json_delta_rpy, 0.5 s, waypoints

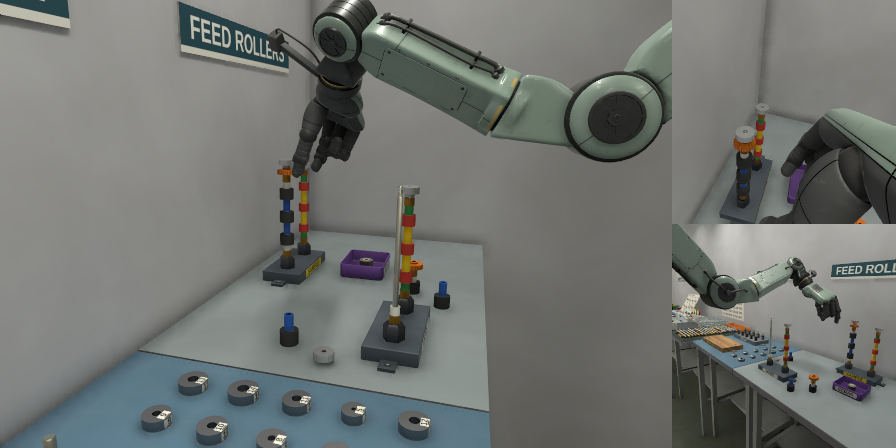R 692 -379 244, 37 -20 -91, -47 -88 1, 32, tips 19 21 149, 20 92 150, 8 52 89, -13 48 80. Base. Camera 724 454 338, -9 -97 -23, -100 9 2

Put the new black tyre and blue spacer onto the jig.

{"arm": {"position": {"x": 24.6, "y": 76.6, "z": -24.2}, "rotation": {"roll": 0.4, "pitch": 0.0, "yaw": 1.1}, "thumb": {"thumb_x": 0.1, "thumb_y": -0.6, "thumb_z": 0.0}, "index": {"index_x": -0.3, "index_y": -0.8, "index_z": -0.1}, "middle": {"middle_x": -0.1, "middle_y": 0.3, "middle_z": -0.4}, "ring": {"ring_x": 0.0, "ring_y": 0.0, "ring_z": 0.1}}, "base": {"forward": 0.2, "left": 0.0, "turn_left": 0.0}}
